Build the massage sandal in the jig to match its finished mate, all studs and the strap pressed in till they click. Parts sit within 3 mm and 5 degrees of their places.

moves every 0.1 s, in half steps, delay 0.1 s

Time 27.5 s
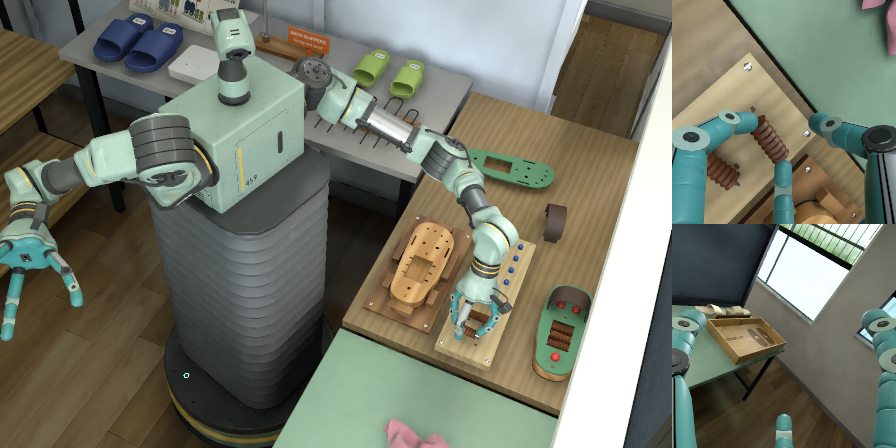C547 R386729414520507402402501480142t500418647i571541647m429541647e434691467 L579839490489593465447465423053t500533646i530482647m470482647e569794579

L436466592500486481500i496502499
L433474597501488487500
L431482599502490497500m505502499
L433488597501492506500
L434496598502494516500i495501498e497520582
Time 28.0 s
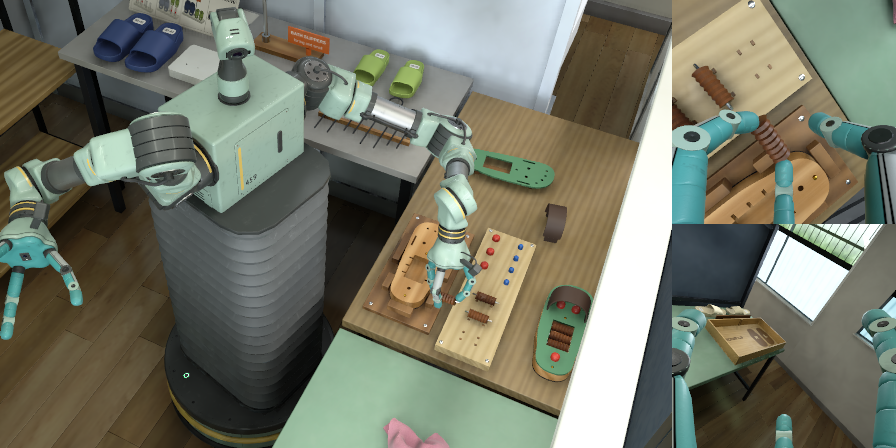C547 R386729415520507402402501480142t500418647i571541647m429541647e435691467 L566834508501594465452470418052t500533646i530483647m470483647e572794597

L436502599501494524500m505502498
L442508589500496529500
L451514576500496529500i495501499
L466514552499496523500
L480510530500498514500m506500499
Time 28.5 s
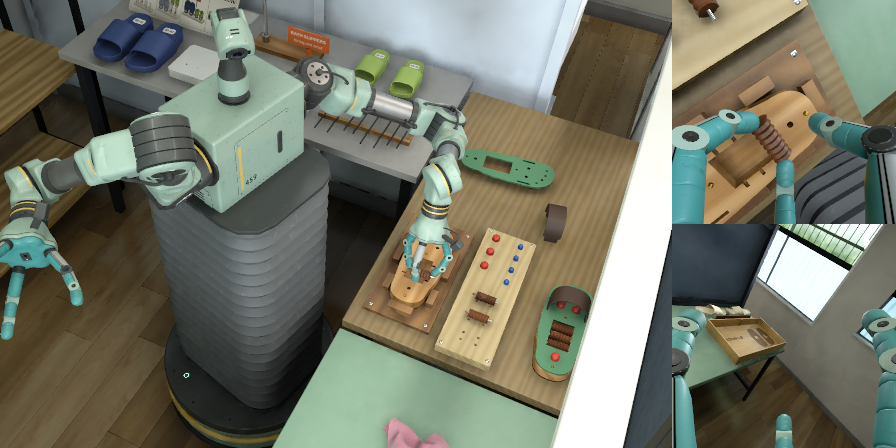C547 R386729415520507402402501480142t500418647i571541647m429541647e435691467 L555836525486593465460462416051t500533646i530483646m470484646e570799613

Li494501499
hold
Lm506500499
hold
L499500502i493501499
